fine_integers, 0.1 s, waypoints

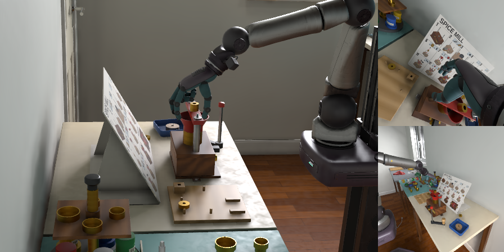R 540 141 211, 1 1 -100, 100 1 2, 58, tips 15 10 125, 24 83 125, 6 83 125, -10 40 66, -21 39 59. Base. Camera 776 1777 801, -13 -93 -35, -99 12 4
53956,14118,21140,22056,22294,248,5775,1497,1033,12451,2353,8297,12541,641,8319,12531,-978,4034,6585,-2103,3867,5941,0,0,0

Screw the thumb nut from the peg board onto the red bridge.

55673,22647,17396,21967,22407,490,5772,1504,967,12466,2441,8305,12532,638,8423,12533,-992,4008,6575,-2071,3870,5941,24,-12,0
